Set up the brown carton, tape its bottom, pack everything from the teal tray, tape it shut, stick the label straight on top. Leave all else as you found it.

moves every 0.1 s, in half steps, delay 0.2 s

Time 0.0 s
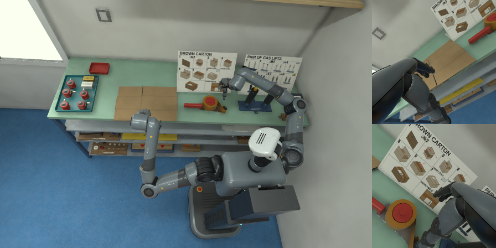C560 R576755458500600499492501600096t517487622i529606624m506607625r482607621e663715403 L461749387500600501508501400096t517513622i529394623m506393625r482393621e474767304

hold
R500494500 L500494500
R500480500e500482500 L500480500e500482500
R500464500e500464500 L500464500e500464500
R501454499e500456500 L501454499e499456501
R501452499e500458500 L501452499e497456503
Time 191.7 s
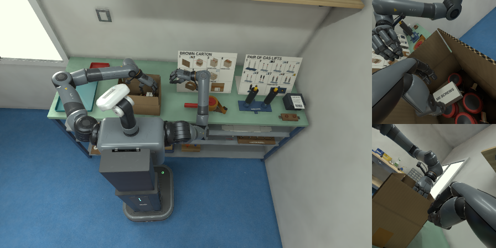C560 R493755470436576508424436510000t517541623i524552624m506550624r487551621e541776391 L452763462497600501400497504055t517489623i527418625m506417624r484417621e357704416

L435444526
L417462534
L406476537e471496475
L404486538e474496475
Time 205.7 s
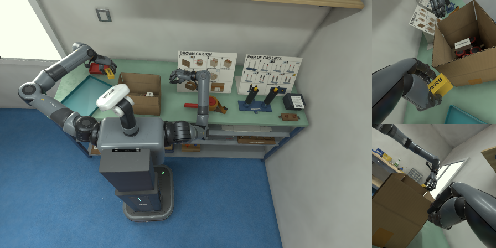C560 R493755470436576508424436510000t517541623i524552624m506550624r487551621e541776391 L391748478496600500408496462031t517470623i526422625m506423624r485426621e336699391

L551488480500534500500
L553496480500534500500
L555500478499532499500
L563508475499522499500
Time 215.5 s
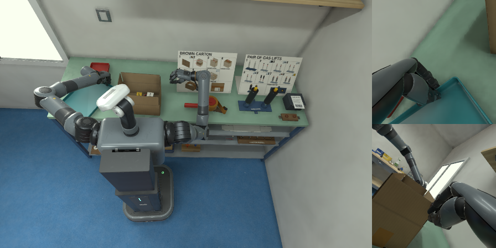C560 R493755470436576508424436510000t517541623i524552624m506550624r487551621e541776391 L369800499500600500461500408000t517464624i524449625m506448625r487448621e338717398

L445500525500478500500e504500507
L445498525501478501500t502483494e509500511
L444498526501476501500
L444498526500476500500
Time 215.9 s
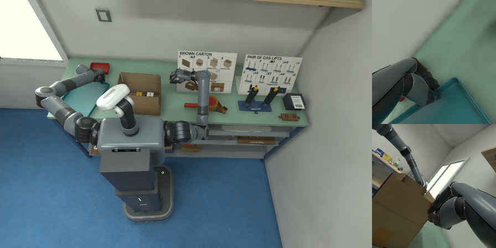C560 R493755470436576508424436510000t517541623i524552624m506550624r487551621e541776391 L355800505500600500479500402000t517463624i524449625m506448624r487449621e339717399

L445498525500478500500
L445498525500478503500
L445498525500478503500
L456498522501482501500
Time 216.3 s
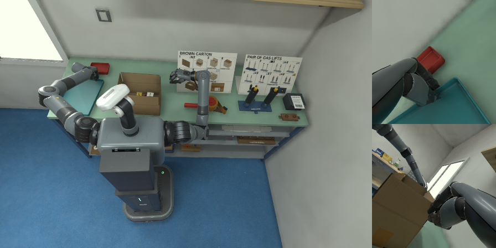C560 R493755470436577508424436510000t517541623i524552624m506550624r487551621e541776391 L343800510500600500496500400000t517463624i524449625m506448624r487448621e341720402

L468498516501486501500
L482498507
hold
L500498500500498500500
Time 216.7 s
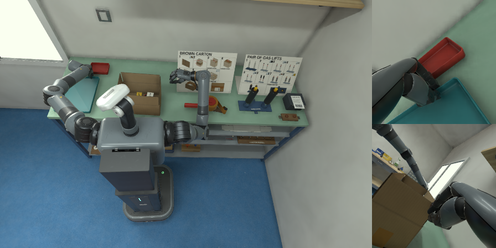C560 R493755470436577508424436510000t517541623i524552624m506550624r487551621e541776391 L335800514500600500506500400000t517463624i524449625m506448624r487448622e343722405

hold
hold
hold
hold
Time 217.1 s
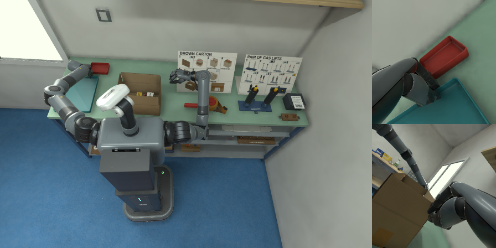C560 R493755470436576508424436510000t517541623i524552624m506550624r487551621e541776391 L335799514500600500507500400000t517463624i524449625m506448624r487448622e344722405

L500496500
L501496501t503483494i499509497r500504498
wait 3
Lt501491497i500504498m500502499r500502499
R500500500 Lt500499500i500499500m500501500r500500501
Lt500501500m500499500r500499500
Lt500501500i500498500m500498500r500498500
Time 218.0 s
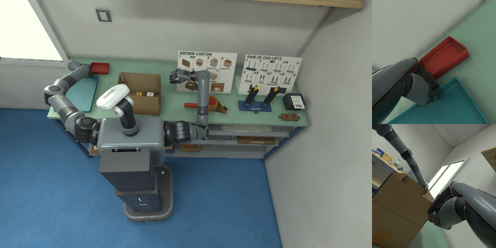C560 R493755470436576508424436510000t517541623i524552624m506550624r487551621e541776391 L335799514500600500507500400000t517464624i524449625m506448625r487448622e344722405

Lt500502500i500498500m500497500r500497500
Lt500502500i500497500m500497500r500497500
Lt500508500i501488500m500491500r499489500
L499500499t500512500i501486500m500488500r499485499
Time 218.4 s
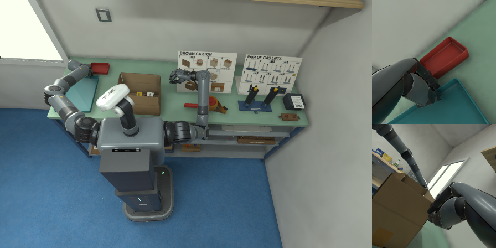C560 R493755470436576508424436510000t517541623i524552624m506550624r487551621e541776391 L335799514500600500507500400005t517467624i524446625m506445625r487445622e344722405

Lt500516500i502481500m500486500r498481500
Lt500517500i502481500m500485500r498482499
Lt500518499i502481499m500482500r499487500
Lt500518499i502482499m500480500r499486500
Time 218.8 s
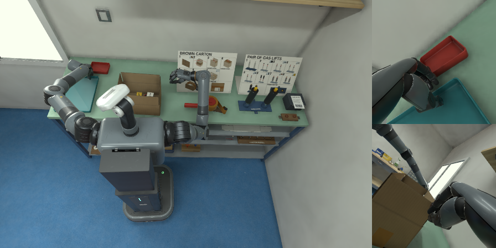C560 R493755470436576508424436510000t517541623i524552624m506550624r487551621e541776391 L335799514500600500507500400037t517482624i526427625m506430625r485425621e344722405

Lt500518500i502482500m500478500r498483500
Lt500518499i502483501m500479500r498483499
Lt501514498i501485499m500481500r498481499
Lr499487500
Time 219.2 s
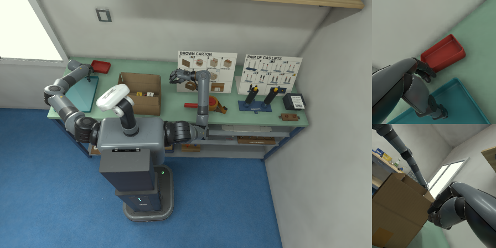C560 R493755470436576508424436510000t517541623i524552624m506550624r487551621e541776391 L335799514500600500507500400090t516508623i528400625m506401625r483404621e344722405

hold
hold
hold
hold
R497500509 L501486499
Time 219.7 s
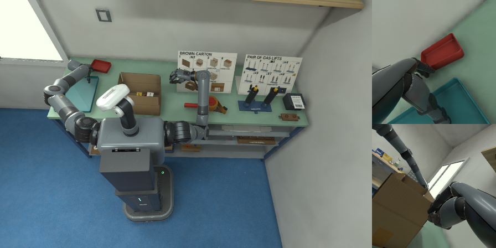C560 R493755470436576508424436510000t517541623i524552624m506550624r487551621e541776391 L335799514500600500507500400096t517513622i529394624m506393625r482393621e344722405

R495500520 L504464499
R492500528 L513444493e484462482
R490502530 L528434480500502500500e477454472
R492500523 L541438470501508499500e473458462
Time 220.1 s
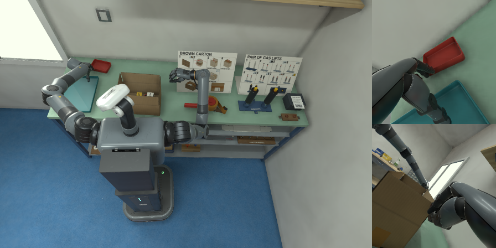C560 R492755474436576507424436510000t517541623i524552624m506550624r487551621e540775394 L337792513500600500507500400096t517513622i529394624m506393625r482393621e342717403

L548450465501516496500e475466462
R499498501 L549458467503524494500e480472466
L546466467503532494500
L543468470503536494500
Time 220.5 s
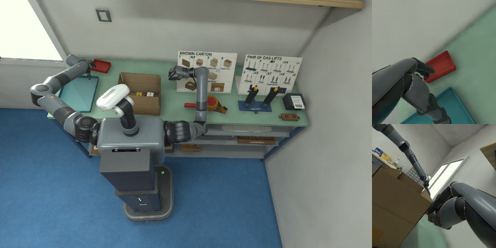C560 R491755477436576508424436510000t517541623i524552624m506550624r487551621e540774397 L347780506501600502496502400096t517513622i529394624m506393625r482393621e336709395

L544468473503536491500
L542468474503534491500
L542468471504534493500
L542468471504536493500
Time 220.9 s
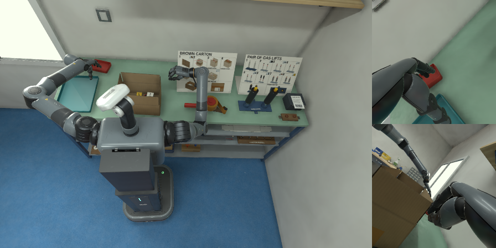C560 R491755477436576508424436510000t517541623i524552624m506550624r487551621e540774396 L356773500507600504470506405096t517513622i529394624m506393625r482393621e333707390

L541468473503536494500
L542468471501536493500
L542468471503536491500
L541468473504536493500
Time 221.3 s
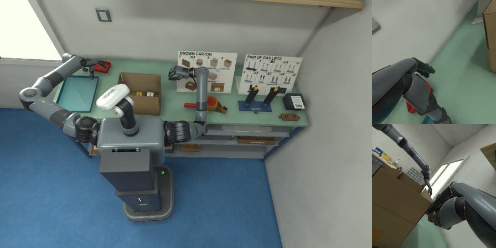C560 R491755477436576508424436510000t517541623i524552624m506550624r487551621e540774396 L367765493513599505443511418096t517513622i529394624m506393625r482393621e332706386

L541466473504536493500
L541468473504536493500
L542468474503534491500e504494507
L542468474501534493500
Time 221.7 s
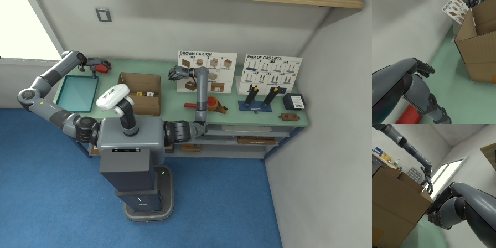C560 R491755477436576508424436510000t517541623i524552624m506550624r487551621e540774396 L375759488517598505426516434096t517513622i529394624m506393625r482393621e331706386

L541466473503536494500
L541468473504536493500
L542472474504536493500
L542476474504536493500
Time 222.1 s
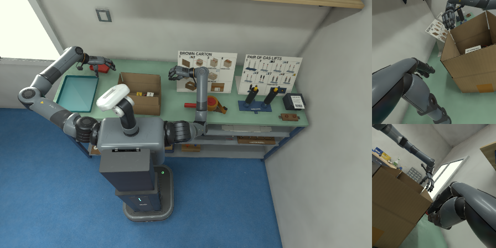C560 R491755477436576508424436510000t517541623i524552624m506550624r487551621e540774397 L385751482523597503413522457096t517513622i529394624m506393625r482393621e332705387

L542480474504534493500
L542486474501534493500
L541488473503534494500
L541488473503534494500
